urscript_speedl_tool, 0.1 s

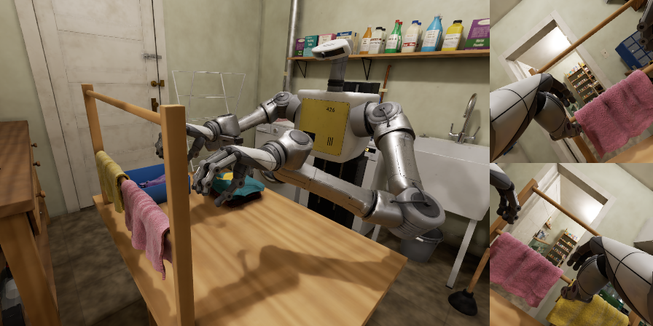R -186 217 598, -48 69 -54, -45 -72 -53, 45, tips 14 20 134, 25 82 135, 6 81 135, -11 82 131. L -61 220 422, -57 69 -44, 55 72 42, 45, tips 14 -20 134, 25 -82 135, 7 -82 135, -12 -82 131. Base. Camera 1252, 1 34 94, 100 -4 0

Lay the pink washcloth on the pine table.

speedl(in_tool([0.037, 0.048, 0.061, -0.34, -0.06, 0.07]), a=5) # right
rq_move(143) # right
set_thumb([0.000, 0.000, 0.000]) # right
set_index([0.000, 0.000, 0.000]) # right
set_middle([0.000, 0.000, 0.000]) # right
set_ring([0.000, 0.000, 0.000]) # right
speedl(in_tool([-0.006, -0.033, 0.043, 0.38, -0.05, -0.06]), a=5) # left
rq_move(143) # left
set_thumb([0.000, 0.000, 0.000]) # left
set_index([0.000, 0.000, 0.000]) # left
set_middle([0.000, 0.000, 0.000]) # left
set_ring([0.000, 0.000, 0.000]) # left
set_base([0.000, 0.000, 0.00])
